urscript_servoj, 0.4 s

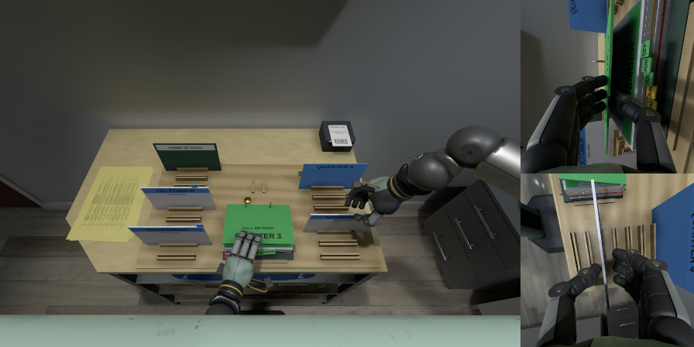R joints 40 67 -52 117 -72 -12 130, 433 -271 175, 11 29 -95, 99 -4 10, 16, tips 0 -18 145, 23 16 146, 0 16 146, -23 16 146. L joints -10 28 -73 105 56 -6 12, 377 26 96, 92 -28 -28, -27 7 -96, 1, tips 0 11 144, 23 -8 146, 0 -8 146, -23 -8 145. Torso joints 898. Base. Head 0 55. Camera 124 -2 794, 57 0 -82, 0 -100 0
servoj([0.6907, 1.1723, -0.9145, 2.0455, -1.2601, -0.2041, 2.2719]) # right
rq_move(222) # right
set_thumb([0.000, -0.018, 0.145]) # right
set_index([0.023, 0.016, 0.146]) # right
set_middle([0.000, 0.016, 0.146]) # right
set_ring([-0.023, 0.016, 0.146]) # right
servoj([-0.1814, 0.4855, -1.2656, 1.8274, 0.9698, -0.1074, 0.2169]) # left
rq_move(253) # left
set_thumb([0.000, 0.011, 0.144]) # left
set_index([0.023, -0.008, 0.146]) # left
set_middle([0.000, -0.008, 0.146]) # left
set_ring([-0.023, -0.008, 0.145]) # left
set_torso([0.898])
set_base([0.000, 0.000, 0.0000])
set_head([0.0006, 0.9594])

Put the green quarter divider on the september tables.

servoj([0.6901, 1.1730, -0.9145, 2.0468, -1.2594, -0.2046, 2.2723]) # right
set_index([0.023, 0.017, 0.146]) # right
servoj([-0.1690, 0.4888, -1.2192, 1.9685, 0.9110, -0.4553, 0.1144]) # left
rq_move(213) # left
set_thumb([0.000, 0.022, 0.144]) # left
set_index([0.023, -0.017, 0.146]) # left
set_middle([0.000, -0.017, 0.147]) # left
set_ring([-0.023, -0.015, 0.147]) # left
set_base([0.000, 0.000, -0.0002])
